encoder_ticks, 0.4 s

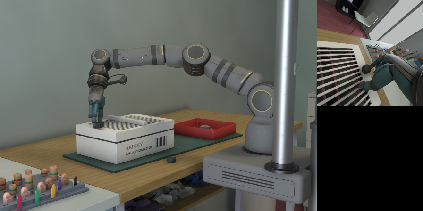R joints -6 59 44 47 1 81 -87, 490 306 123, -1 0 -100, -49 87 0, 28, tips 12 12 104, 13 68 105, 5 36 62. Torso joints 457. Base. Camera -517 1225 385, 63 -76 -15, -77 -63 -1
1980,2715,2546,2583,2061,2973,1053,28,12,12,104,13,68,105,5,36,62,457,0,0,2048

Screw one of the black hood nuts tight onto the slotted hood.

1972,2734,2541,2539,2055,2999,1047,12,13,12,104,13,57,104,5,36,62,457,0,0,2048
